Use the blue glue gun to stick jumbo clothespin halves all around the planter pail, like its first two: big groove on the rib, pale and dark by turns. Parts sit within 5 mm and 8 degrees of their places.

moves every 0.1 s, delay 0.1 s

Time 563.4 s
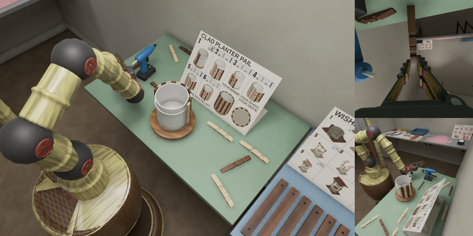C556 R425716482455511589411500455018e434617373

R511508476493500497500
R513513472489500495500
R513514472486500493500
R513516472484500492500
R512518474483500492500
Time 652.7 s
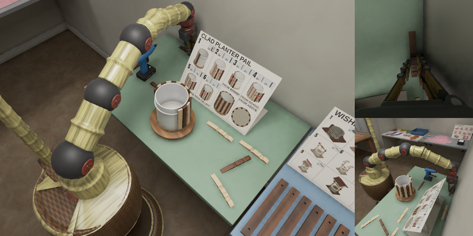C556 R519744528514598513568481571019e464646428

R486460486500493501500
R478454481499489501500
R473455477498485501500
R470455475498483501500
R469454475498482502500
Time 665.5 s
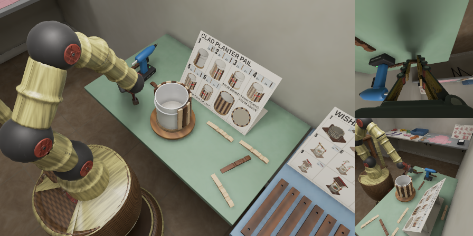C556 R437736457470575559411500455019e431597364

R500510498484500492500
R500508499483500492500
R500508499483500492500
R499507500484500492500
R499506500485500492500
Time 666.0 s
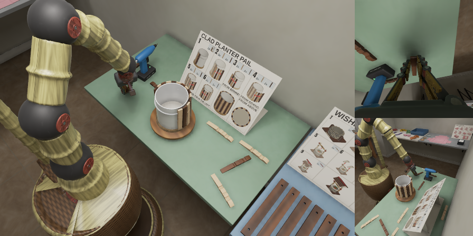C556 R438741456481591536411500455019e431591378

R499505500486500492500
R500504499489500494513
R500501499493500496500
hold
hold
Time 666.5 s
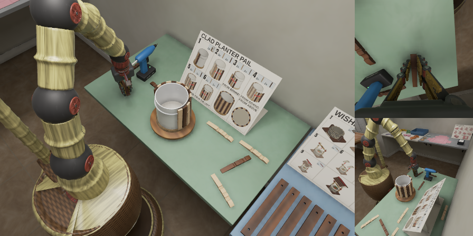C556 R437745457493599514411500455019e428591388

R500499498
hold
hold
hold
R501492497
R500483496499500500540
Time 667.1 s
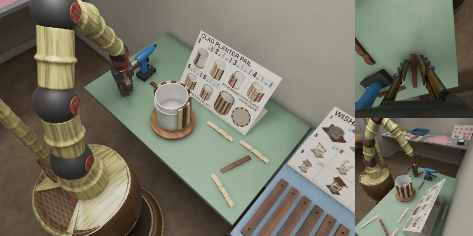C556 R437745457494599512411500455032e428591388

R492473495494497497540
R483468496486494492540
R478470507475489485540
R480474519467486479540
R490478534467486476540
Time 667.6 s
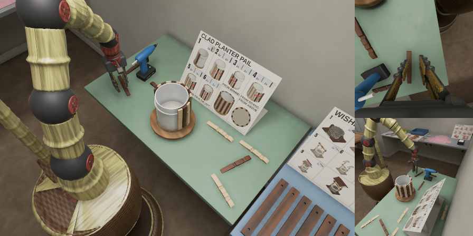C556 R433734456501600499414500450032e421589388

R500481541471487476540
R509482545474488477540
R515483548478489478539
R521486551481490480500
R525488551484491482500
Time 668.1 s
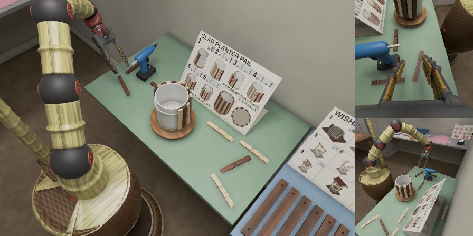C556 R432723479547575453429500429058e408616421

R526490547487493484500
R521493534492494488500
R514495520495496492500
R506496507
R502498501
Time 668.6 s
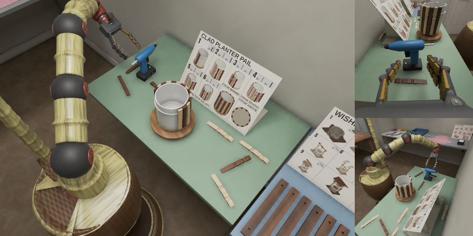C556 R443719500567551446437499422080e406644439

hold
hold
hold
R503501496500499500500
R507504492
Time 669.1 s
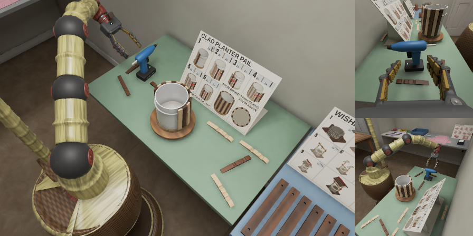C556 R443719501568550446438500422080e406646440

R514508486500498500500
R520512483
R523515480500498500500
R523515481
R521513483
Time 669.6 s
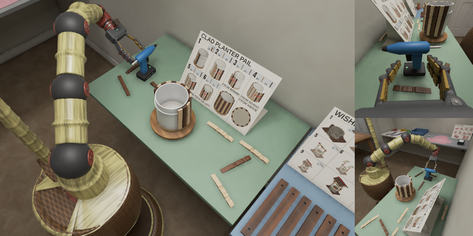C556 R451724494569550448440500420080e410640437

R518511486
R512507489
R507503493
hold
hold
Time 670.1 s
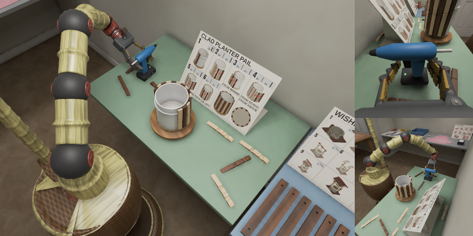C556 R459730488570549448440500420080e414637436

R500498499501500500482
hold
R500498498500500500500
hold
hold
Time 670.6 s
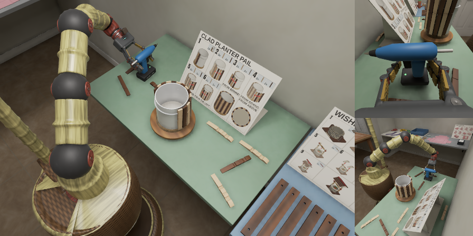C556 R460730488570550448440500420078e414637436

hold
R500498498500500500491
hold
hold
hold
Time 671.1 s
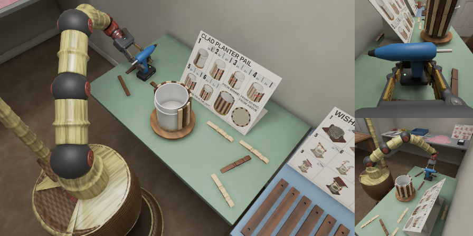C556 R460730488570550448440500420054e414637436

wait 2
R500494499
R500489498
R498483491500502500500
R496480481500504501500
R493482467499508501500
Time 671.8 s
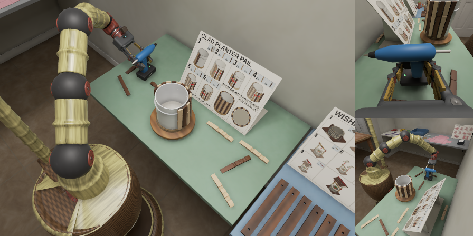C556 R459727487569550447440500420054e414635434

R490485456498511501500
R488488450497513502500
R487489448498514502500
R487490447498514502500
R487490447498514503500
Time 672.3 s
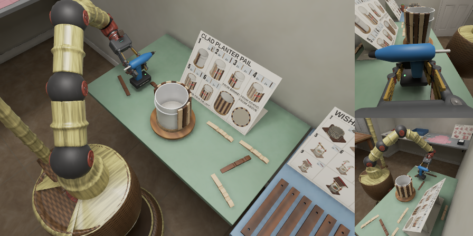C556 R454721466557550434426496433054e416622426

R487489447498514503500
R487490447498515503500
R487490447498515503500
R488490447498514503500
R488489447498514503500
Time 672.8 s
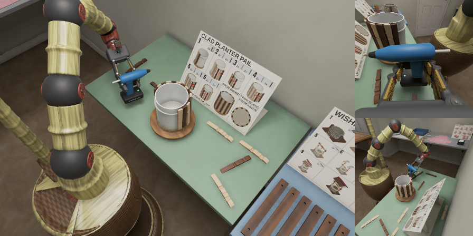C556 R447717438537550422412490453054e419610415

R487490448498514503500
R487490450499514503500
R488491453499513503500
R491492464499510502500
R494495476499507502500
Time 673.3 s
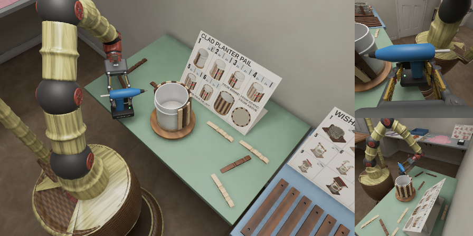C556 R441713412515550415405485474054e424600402

R497496489
hold
hold
Re500500509
hold
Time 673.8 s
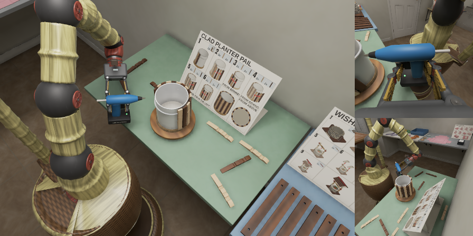C556 R440712406509549413403483480054e425598399

hold
R504498499
R508499499
R512499499
R514499499
R513499498
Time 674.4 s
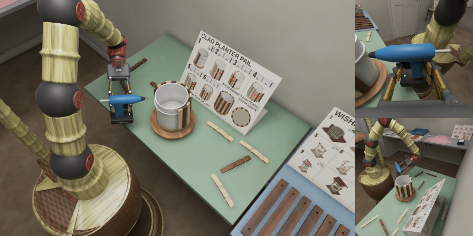C556 R443712406509549413403483481054e426598399

R510499498
R505498499
R502498499
hold
R500498498500500500494
hold
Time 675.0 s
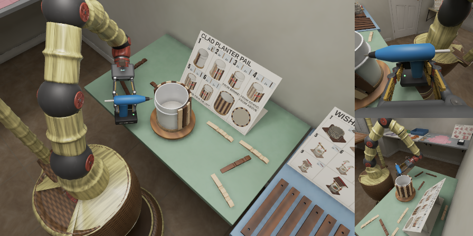C556 R447713406509549413403483481054e428598399

hold
hold
hold
hold
R500499499
R500501499
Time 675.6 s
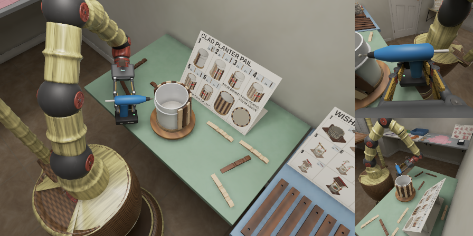C556 R447713406509549413403483481049e428598399

R500504499
R500507499
R500509499
R500509499
R500508499
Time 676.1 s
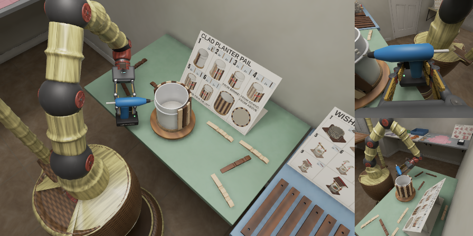C556 R447716406509549413403483481049e429600401

R500507498
R500507498500500500505
hold
hold
R500498499
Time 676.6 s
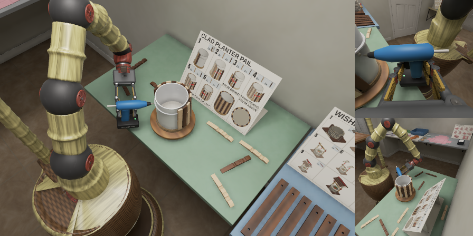C556 R447721406509549413403483481049e429603404

hold
hold
hold
R496495498
R492492499
R489489504501498499500
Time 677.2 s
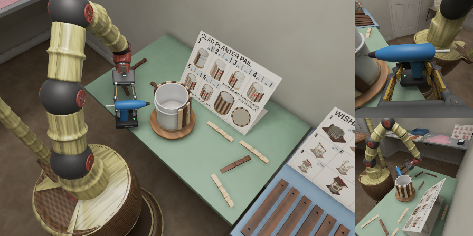C556 R446720406509549413403483481054e429602404

R490489514501495499500
R497493532501491498500
R506500548500488497500
R512504558501486497500
R514506562501485497500
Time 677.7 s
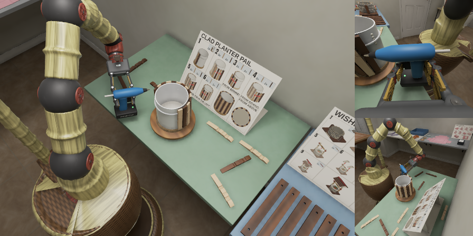C556 R445718422523549416407486467054e423605408

R514505563502484496500
R515506562502484496500
R515505563503483497500
R515505564503483497500
R515505564503483497500
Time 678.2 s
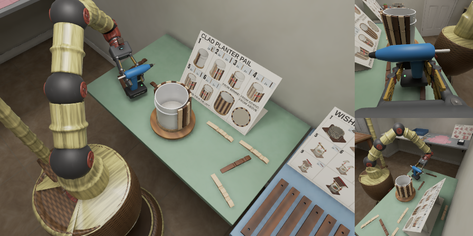C556 R452722456548550427419493442054e418619423

R515506562503483497500
R514507557503485497500
R512508548503487497500
R508511532502491498500
R504513516502494499500
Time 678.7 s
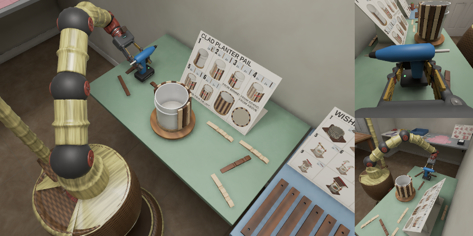C556 R459727485566549443435499424054e415635434

R502510504
R501506500501498500526
hold
hold
hold
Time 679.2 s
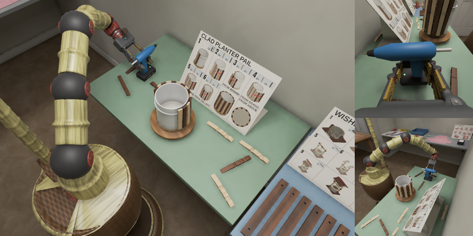C556 R459731488568550446438500421054e414639436

R501500498
hold
hold
hold
hold
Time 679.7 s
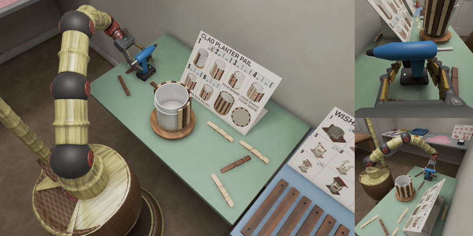C556 R460731488568550446438500421080e414639436

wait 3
R496496501
R491493505
R484488511
R478483516
R472479519
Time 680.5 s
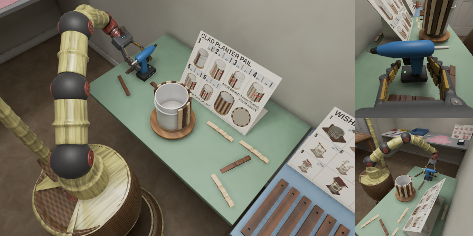C556 R456729491568550446438500421080e412640437

R467479516502501502460
R466484499505504506460
R468490480508506510460
R471498461512507513500
R472503451515509516500
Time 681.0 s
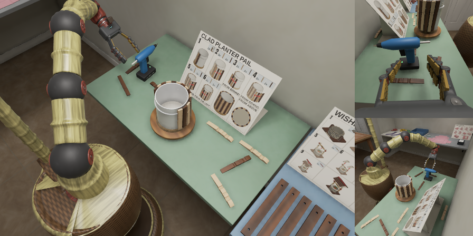C556 R440722494562558447435500424080e406636435

R475506448517511519461
R479508450520512520500
R484509453523513521500
R488509456525514521500
R492508459527514521500
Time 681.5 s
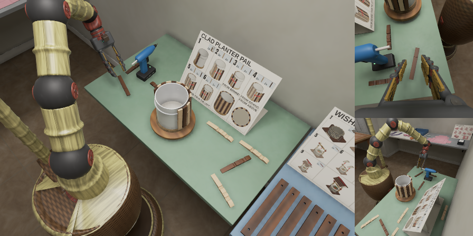C556 R428725472536585461424502435045e411604408

R502508471525513519500
R514508486522511515500
R522512503514507509500
R524517512506503504500
R517518512
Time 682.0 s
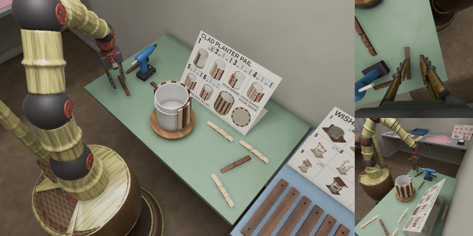C556 R430731459501600499411501454036e422590384

R508515505
R502507499
hold
hold
R500499499
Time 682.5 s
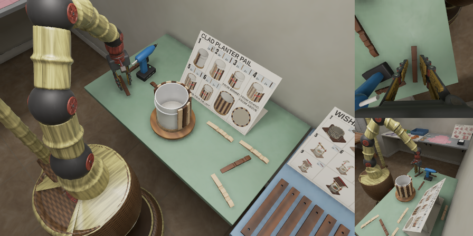C556 R435738462500600500411500454036e424593390

hold
hold
R500502499500500500496
R500506499
R500511499
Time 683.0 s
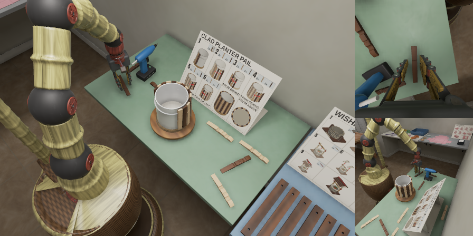C556 R435738463500600500411500454036e424594390

R500512499
R500510498
R500506499
hold
hold
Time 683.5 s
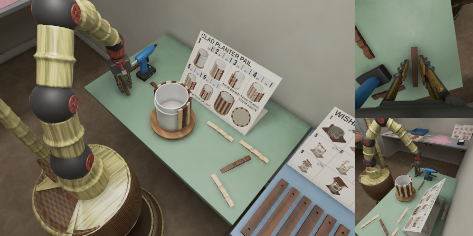C556 R435745463500600499411500454032e425596394

R500498498501500500483
hold
Re500500508
hold
hold
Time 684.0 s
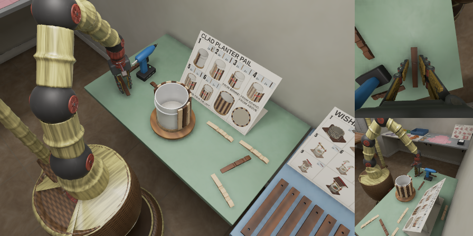C556 R435745462500600500411500454031e425596394

hold
hold
hold
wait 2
R500492499
R501486497499499499500
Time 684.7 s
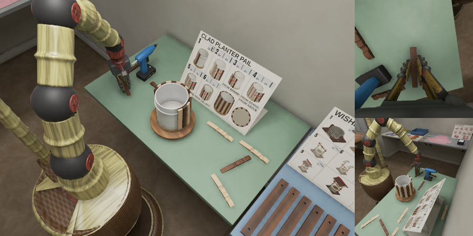C556 R435745463500600500411500454018e425596394

R504479491494496497500
R507476483489491494500
R512477475483486489500
R516480469479481484500
R519482466477479481500
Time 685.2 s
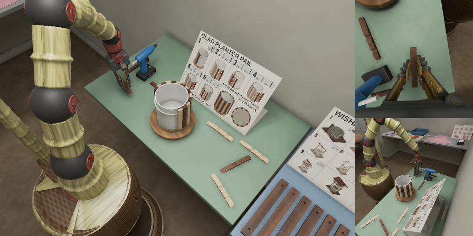C556 R438736456509599487417500444018e423593391

R519482465477479478500
R519482464479479476500
R519481464481478474500
R520481465483478473500
R520481466485478472500
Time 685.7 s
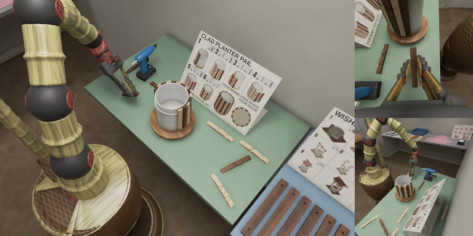C556 R448727439554577465445500417018e414595394

R519481466487478471500
R518481467490478470500
R518481467492478470500
R518482468494479470500e477522519
R520484472497481474500e483525523
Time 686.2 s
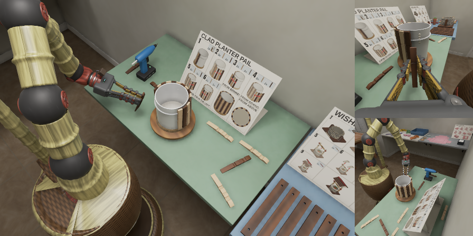C556 R456719424591537479477501403018e402599395

R521487478499485479500e491526524
R518492486500491487500
R514496493500496493500
R507497497
hold
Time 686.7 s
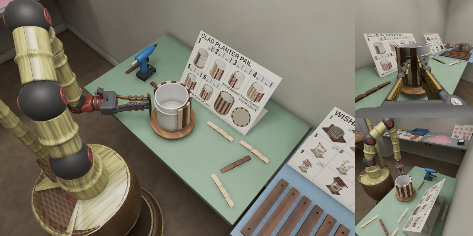C556 R467713413600500504504500400018e399608404

R500498498
R500499498
hold
hold
R501499498500499500500
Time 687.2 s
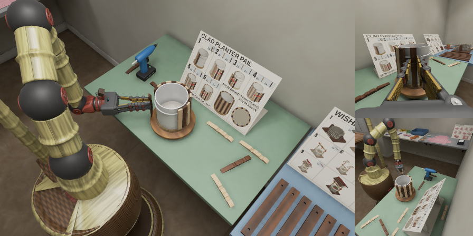C556 R467713413600500504504500400018e400609404

R503500498
R505501497
R505501497
R505501498
R504500499
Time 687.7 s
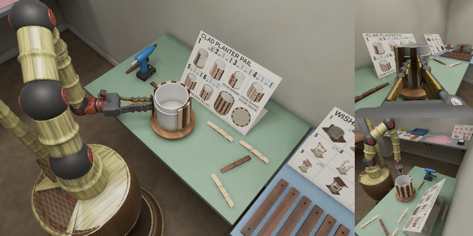C556 R469714412600500505505500400018e401609405

R503499499
R502498498
R501498498
hold
R501499499
hold
